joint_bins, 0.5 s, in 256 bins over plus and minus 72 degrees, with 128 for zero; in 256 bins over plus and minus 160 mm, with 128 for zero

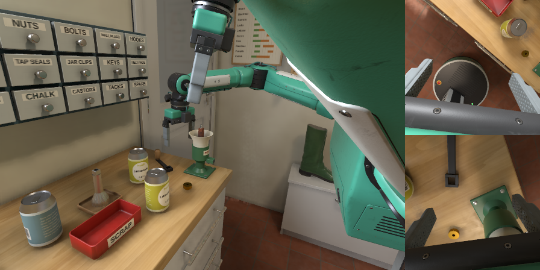R joints 103 27 -101 87 -80 86 -103, 648 -113 126, 3 -1 -100, -32 -95 0, 110. L joints 138 46 -98 117 -59 102 -83, 432 206 360, 17 10 -98, 45 -89 -1, 110. Torso joints 576. Camera 257 563 412, 38 -87 -33, -91 -41 3

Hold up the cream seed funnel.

136 140 136 151 136 137 117 254 128 128 128 128 128 128 128 255 128
